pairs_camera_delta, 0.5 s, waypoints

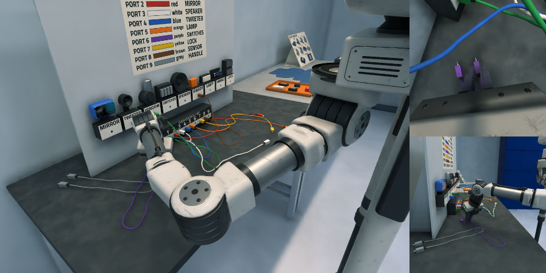R -154 88 869, 7 56 83, 100 0 -9, 12. Base. Camera 497, -4 -88 -47

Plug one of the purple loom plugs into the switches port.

position x=-1 y=-42 z=-22 grip=-12 | base forward=+0 left=+0 turn_left=+0.0
